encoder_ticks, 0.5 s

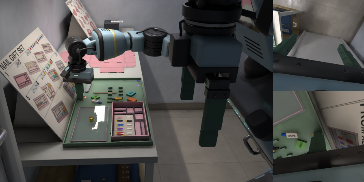R joints 136 38 -101 59 -81 89 -60, 667 -356 20, 0 0 -100, 99 -17 0, 0. L joints 27 141 47 99 146 -102 42, 387 261 332, 0 0 -100, 0 100 0, 110. Torso joints 250. Base. Camera 494 582 536, -5 -88 -46, -100 5 2
3594,2481,900,2718,1125,3063,1363,0,2353,3649,2578,3174,3705,884,2526,110,250,0,0,2048

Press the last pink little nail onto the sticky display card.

3595,2491,899,2739,1124,3061,1373,0,2353,3649,2578,3174,3705,884,2526,110,250,0,0,2048
